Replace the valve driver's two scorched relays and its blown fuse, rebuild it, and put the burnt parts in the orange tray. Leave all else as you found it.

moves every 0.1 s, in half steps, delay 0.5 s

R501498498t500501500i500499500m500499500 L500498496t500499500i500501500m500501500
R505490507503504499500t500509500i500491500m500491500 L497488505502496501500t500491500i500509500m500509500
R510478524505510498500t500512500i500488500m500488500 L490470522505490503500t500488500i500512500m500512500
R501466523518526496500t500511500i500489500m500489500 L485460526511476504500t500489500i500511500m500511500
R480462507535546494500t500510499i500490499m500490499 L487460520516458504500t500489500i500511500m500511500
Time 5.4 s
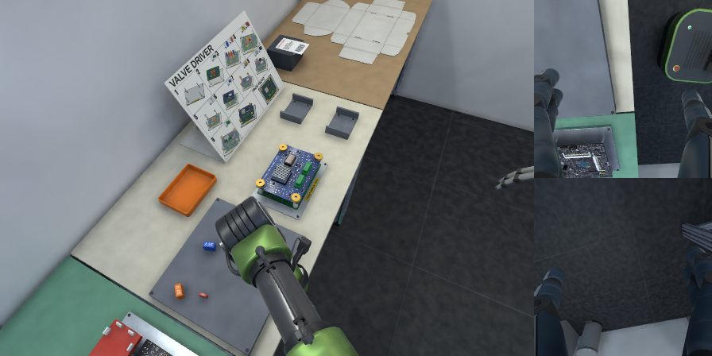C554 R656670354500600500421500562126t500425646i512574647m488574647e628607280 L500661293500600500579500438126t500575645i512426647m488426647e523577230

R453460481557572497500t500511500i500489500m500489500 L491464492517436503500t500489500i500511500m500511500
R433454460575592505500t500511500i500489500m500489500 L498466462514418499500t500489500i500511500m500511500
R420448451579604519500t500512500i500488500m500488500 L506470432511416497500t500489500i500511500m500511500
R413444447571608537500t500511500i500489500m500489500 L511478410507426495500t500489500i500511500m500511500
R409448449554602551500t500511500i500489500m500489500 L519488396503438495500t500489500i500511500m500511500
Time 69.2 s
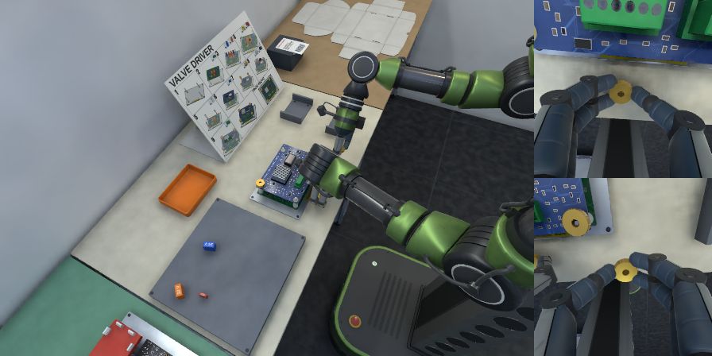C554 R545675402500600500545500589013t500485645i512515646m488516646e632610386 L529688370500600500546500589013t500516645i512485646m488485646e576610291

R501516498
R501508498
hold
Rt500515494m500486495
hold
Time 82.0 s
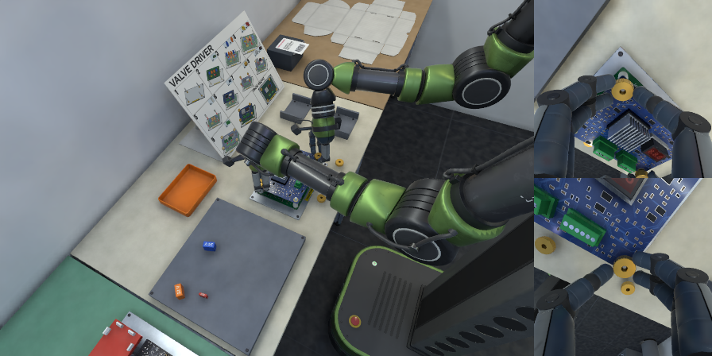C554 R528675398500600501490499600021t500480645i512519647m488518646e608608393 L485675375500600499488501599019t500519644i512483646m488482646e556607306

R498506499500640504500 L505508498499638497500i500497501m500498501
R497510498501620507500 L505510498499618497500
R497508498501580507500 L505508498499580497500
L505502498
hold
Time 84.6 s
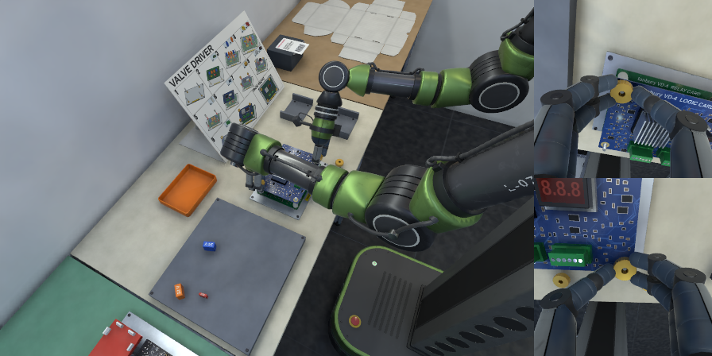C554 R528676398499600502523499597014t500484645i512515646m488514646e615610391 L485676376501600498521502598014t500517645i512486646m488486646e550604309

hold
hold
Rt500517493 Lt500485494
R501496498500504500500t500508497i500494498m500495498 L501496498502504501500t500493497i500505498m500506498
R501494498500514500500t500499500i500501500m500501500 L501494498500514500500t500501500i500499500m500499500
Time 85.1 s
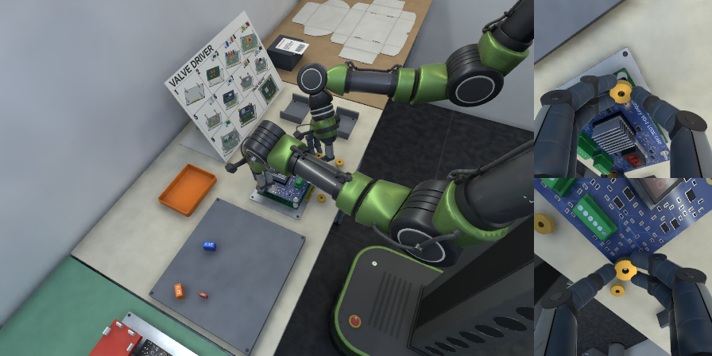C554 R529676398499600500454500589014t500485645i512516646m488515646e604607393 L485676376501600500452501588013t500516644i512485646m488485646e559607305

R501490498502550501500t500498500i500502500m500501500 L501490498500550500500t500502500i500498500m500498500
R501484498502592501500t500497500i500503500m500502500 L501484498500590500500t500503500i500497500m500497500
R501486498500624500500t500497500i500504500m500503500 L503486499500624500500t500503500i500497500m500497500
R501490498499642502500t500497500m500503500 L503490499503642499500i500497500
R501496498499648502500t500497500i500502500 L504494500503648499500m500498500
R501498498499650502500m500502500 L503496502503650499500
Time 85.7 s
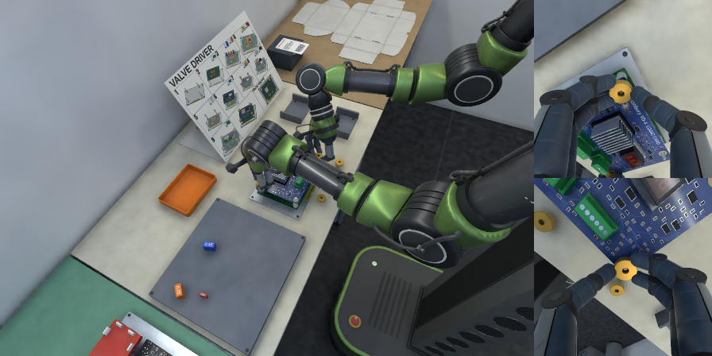C554 R529676398500600500454500589015t500484645i512516647m488516646e604607393 L485676376500600500453500588015t500517645i512484646m488485647e559607305

R500498500499650502500 L503496502501652498500i500499500m500498500
R500500500499650502500t500499500 L503498499499650497500i500499500
R500504500500644504500 L504502497499644497500t500501500i500499500
R500510500502634505500 L505508498500636496500
R498510499502602505500 L505510498500604496500
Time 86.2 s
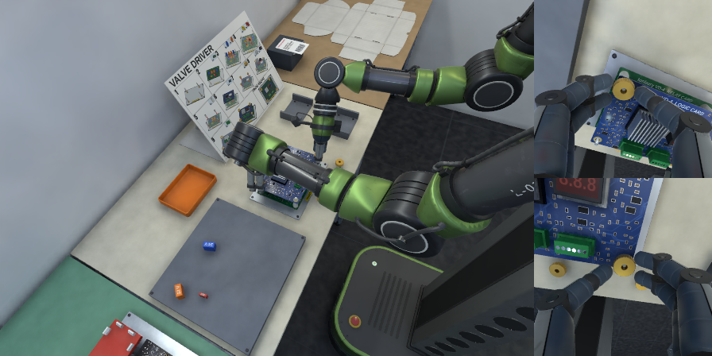C554 R528674398501600501529499596024t500479645i512521647m488520646e616610391 L485675375500600498527502596023t500521645i512481646m488481647e550604309

R497506496502562505500 L505506498499564497500
R499502497
Lt500501501
hold
hold
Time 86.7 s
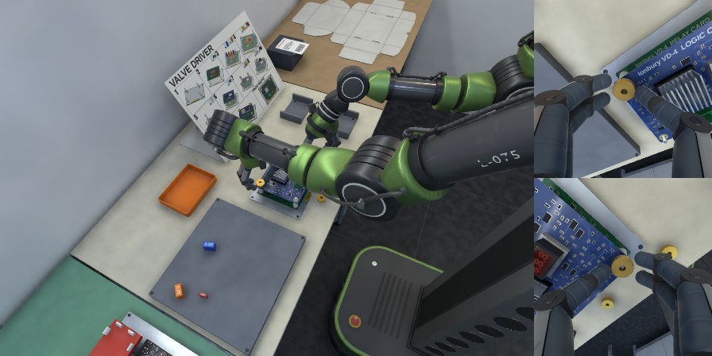C554 R528675398502600500596498527026t500478645i512521647m488521646e629611387 L485675375498600500595502530025t500521645i512479647m488479647e536595320

R500500500500498500500t500502500i500498500m500499500 L501498498500496500500t500498500i500501500m500502500
R500500500500496500500t500505500i500495500m500491500 L500496500t500494500i500505500m500506500
R500500500500494500500 L500496500500494500500
R503500499500488500500t500505500i500495500m500495500 L503498499500488500500t500494500i500505500m500506500
R503500499500458500500t500501500i500499500m500499500 L501498498500456500500t500500499i500505500m500506500
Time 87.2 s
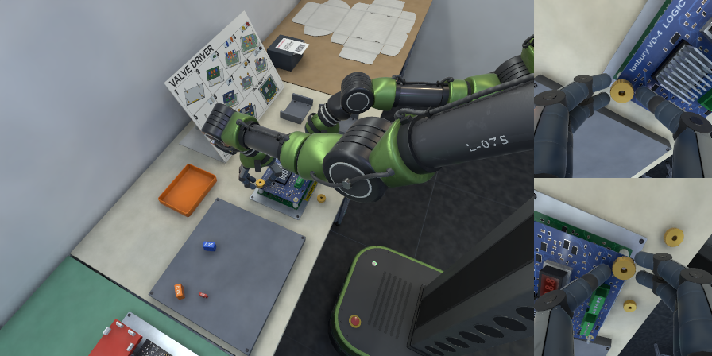C554 R528676398500600500600500501026t500478645i512521647m488521646e631610387 L486676375500600500600500502026t500523646i512479647m488479647e533592324

R503500499501422498500t500507497i500495498m500496498 L501500498500422500500t500500499i500505500m500501499
R503500499501388498500t500513494i500490496m500491496 L500500500500388500500t500493498i500503499m500505498
R502498497500368500500t500518492i500487495m500488495 L502498501500368500500t500486495i500506497m500509496
R502498497497356501500i500490496 L503498499503356499500t500480492i500509496m500513495
R502498497496350503500 L503496499502352501500t500480492i500509496
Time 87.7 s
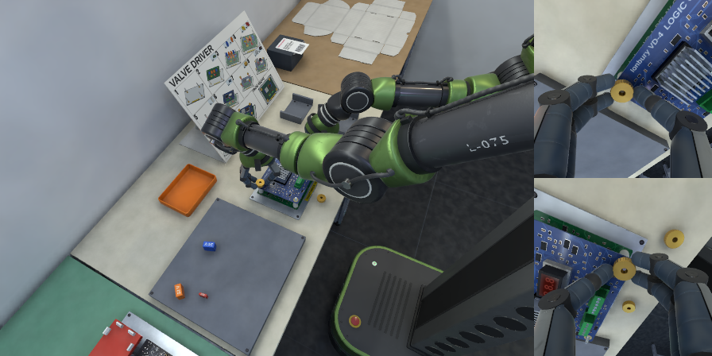C554 R528676398500600500600500504018t500481646i512517647m488515647e631610387 L486676375500600500600500505018t500519646i512484647m488483647e533592324

R504496497497348501500 L500496500502348501500i500509496
R504496497497348501500 L500496500502348501500t500482493
R504496497498350499500 L501496498503350502500t500483493i500510496m500513495
R504498497498354499500 L501496498503356504500
R504496497497384496500 L500496500504386505500
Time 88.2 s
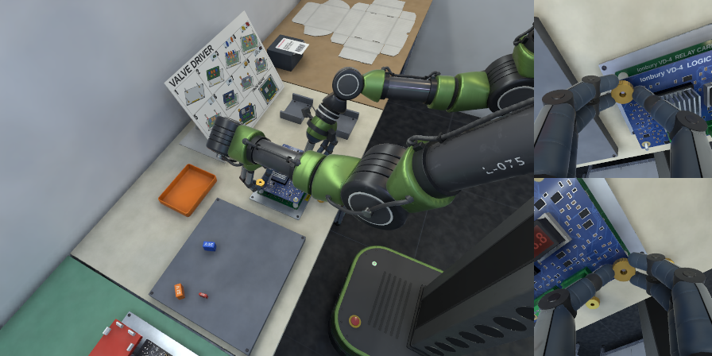C554 R528677398501600502575498566014t500483645i512514646m488513646e624610388 L485676375500600498573501568014t500517645i512487646m488486646e541599315

R504496497497426496500 L500496500504428505500
hold
hold
Rt500513495
Rt500514494i500489496m500487495
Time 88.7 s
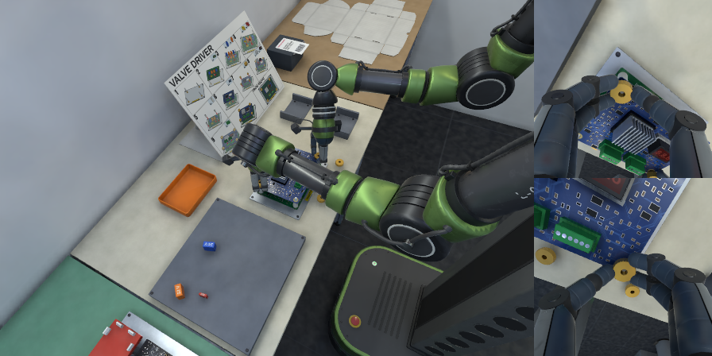C554 R528677398499600501483499598013t500483644i512514646m488514646e609608393 L485676375501600498480502598013t500516645i512487646m488486646e556606306

Lt500485494m500513495
R503496499500502500500t500507497i500495498m500494498 L500496500500502500500t500493497i500505498m500506498
R503494499500506500500t500499500i500501500m500501500 L501494498500506500500t500501500i500500501m500501500
R503490499502536501500t500498500i500502500m500502500 L503490499500534500500t500502500i500499500m500499500
R501486498502576501500t500497500i500503500m500503500 L503486499500576500500t500503500i500498500m500498500
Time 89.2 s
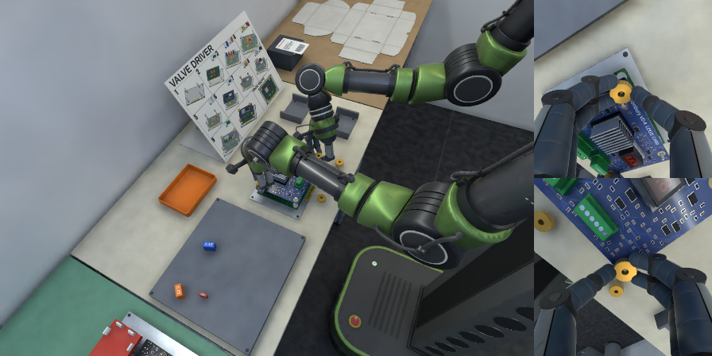C554 R528676398500600500452500588013t500484644i512515646m488515646e603607393 L485676376500600500450500587013t500516645i512486646m488485647e559608305

R501486498500614500500t500497500m500503500 L503486499500614500500t500503500i500497499m500497499
R501490498500636500500i500502500m500502500 L503488499500636500500t500503500i500496500m500497500
R501494498497646501500t500499500 L503492502501646498500t500503500i500497500m500497500
R501496498499650502500t500499500i500502500m500502500 L503496502503650499500m500498500
R500498500499650502500t500499500 L504496500502652497500t500501500i500498500m500498500
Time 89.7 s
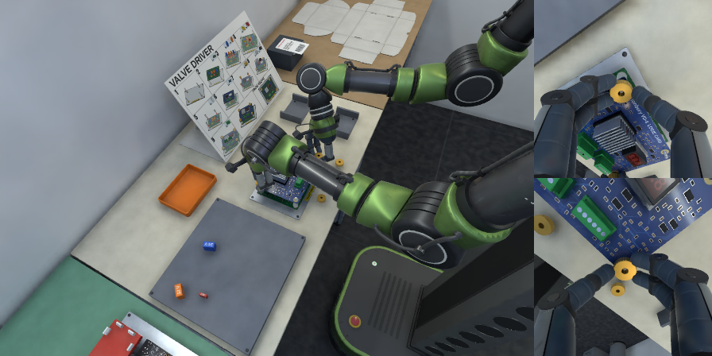C554 R528676398500600500460500592018t500482645i512517646m488517646e604607393 L485676375500600500458500591017t500518645i512484647m488483647e559607305

R500498500501650503500t500498500 L504496500502652497500
R500502500500646504500t500498501m500501500 L504500497500648496500i500498500
R500508500502638505500i500501501 L504508497499640497500
R498512499502618505500 L506510497499618497500
R498508499502578505500 L506508497499580497500
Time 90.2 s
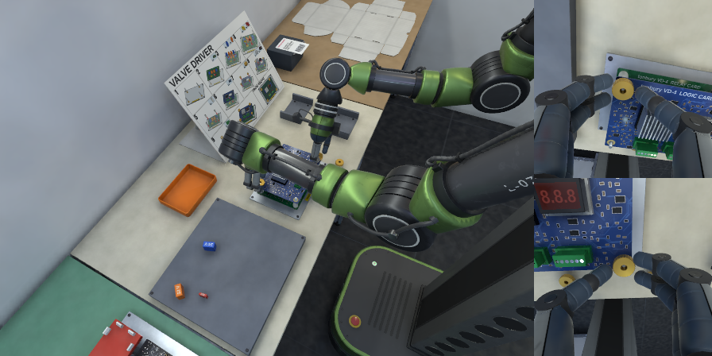C554 R528674398501600501549499587023t500480645i512520646m488520646e618610390 L485674375499600499547501588025t500522645i512481646m488480647e549604310

L505502498
R499500497
hold
hold
hold
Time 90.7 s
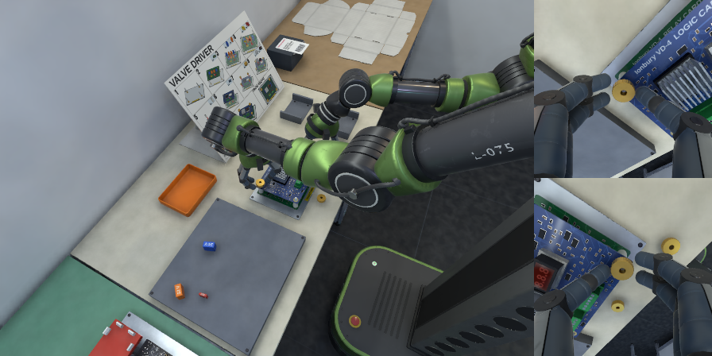C554 R528676398502600500599498512027t500477646i512521647m488521646e630611387 L485676375499600500599501515026t500522645i512479646m488479647e535594322

R503500499t500505500i500494500m500495500 L501500498500498500500t500494500i500506500m500506500
R504500500500498500500 L501500498500496500500t500490500i500510500
R504498500500496500500t500505500i500494500 L501500498500494500500t500496500i500505500
R503498499500488500500t500505500i500494500m500495500 L501498498499488502500t500501500m500506500
R504498497500458500500t500503499i500497499m500498500 L501498498499458502500t500495498i500503499m500503499
R504500497498422499500t500510496i500493497m500494498 L501500498500422500500t500488496i500508497m500507497
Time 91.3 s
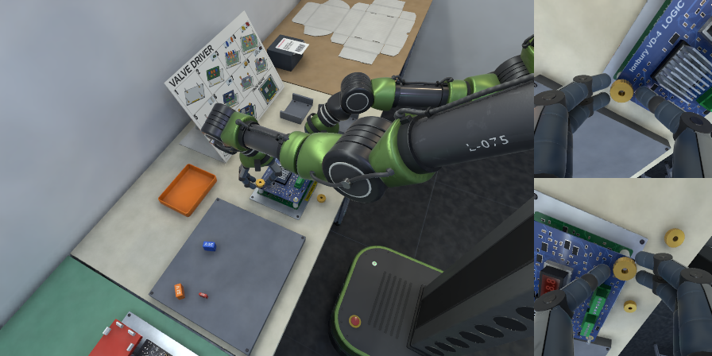C554 R528676398500600500600500501027t500477646i512521647m488521646e631610387 L486676375500600500600500503026t500522645i512479646m488479647e532591325

R504500497500388500500t500516493i500489495m500490496 L503500499500388500500t500482493i500512496m500510496
R502500497500368500500t500519492i500488495m500488495 L500498500500368500500t500482492i500512495m500512495
R502498497499356502500m500490496 L500498500500356500500t500481492m500512495
R503498495497350501500 L501498498502350501500i500510496m500513495
R504498497497348501500 L501498498502348501500t500483493
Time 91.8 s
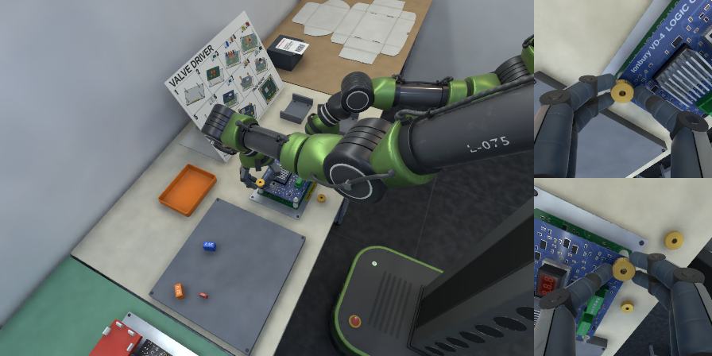C554 R528676398500600500600500508018t500481646i512515647m488516647e631610387 L485676375500600500599500510018t500520646i512484647m488484647e533592324

R504498497498348499500t500517493 L501498498503348502500
R505498498498350499500 L501498498503352502500
R505498498499354497500 L501498498503356502500
R505496498497384496500 L500496500503386502500
R504496497497428496500 L500496500503428504500
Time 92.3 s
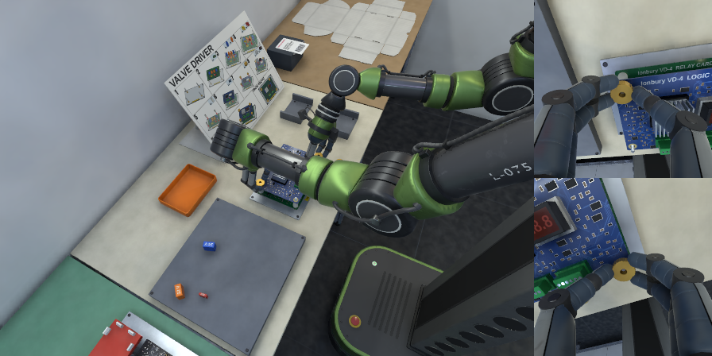C554 R528677398500600502560499580014t500483645i512514646m488514646e622610389 L485676376500600498558502582014t500517645i512487646m488485646e544601313

L500496500503466504500
hold
hold
Rt500515494i500487495m500488496
Rt500514494m500489496
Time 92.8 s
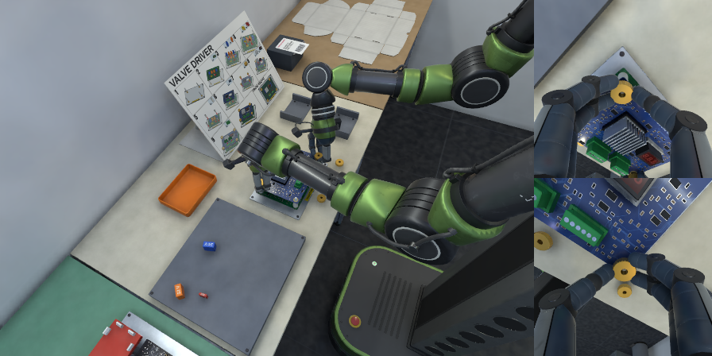C554 R528676398499600501466499594014t500483645i512514646m488514646e606608393 L485676375502600499465502593014t500517645i512487646m488485646e557607306

R503496499500502500500t500507497i500494498m500495498 L501496498500502500500t500493498i500505499m500506498
R503496499500506500500t500499500i500501500m500500499 L503496499500506500500t500501500i500499500m500501500
R503492499500534500500t500498500i500502500m500502500 L503492499500534500500t500502500i500498500m500499500
R501486498502576501500t500497500i500503500m500502500 L503486499500574500500t500503500i500497500m500498500
R501484498502614501500t500497500i500503500m500503500 L503484499500612500500t500503500i500497500m500497500
R501488498500636500500 L504488500500636500500
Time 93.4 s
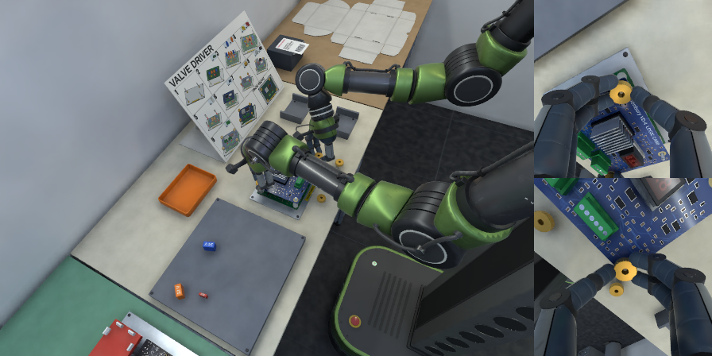C554 R528676398500600500453500588014t500484645i512515646m488515646e604607393 L485676375500600500451500587013t500516645i512486646m488484647e559607305

R501494498499646502500 L503492502503646499500t500501499
R499496497499650502500t500499500i500502500 L502496501503650499500i500498500m500498500
R500498500499652502500t500499500m500501500 L502496501504652497500t500501500i500497500
R500498500500652504500t500498501 L503496499501652498500
R500502500500646504500 L503500499499648497500
